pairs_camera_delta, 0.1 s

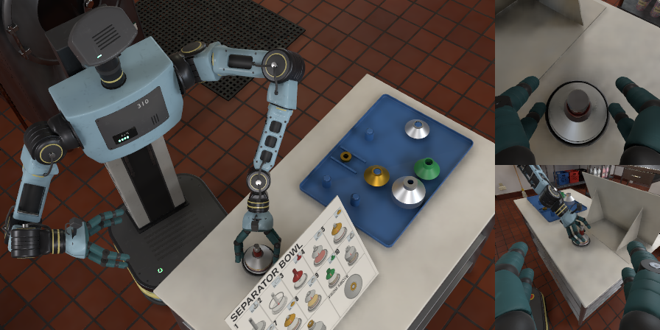R -315 182 1549, 94 -1 35, 22 78 -58, 112, tips 19 -66 131, 19 66 131, -19 66 131, -19 -66 131. L 28 254 1730, -1 98 20, -99 -3 13, 88, tips 19 52 131, 19 -52 131, -19 -49 132, -19 49 132. Base. Camera 1627, -9 -55 -83

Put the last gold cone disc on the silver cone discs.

R: position x=+0 y=+0 z=+0 | L: position x=+0 y=+0 z=+0 grip=-1 thumb thumb_x=+0 thumb_y=+0 thumb_z=+0 index index_x=+0 index_y=-1 index_z=+0 middle middle_x=+0 middle_y=-2 middle_z=+0 ring ring_x=+0 ring_y=+2 ring_z=+0 | base forward=+0 left=+0 turn_left=+0.0
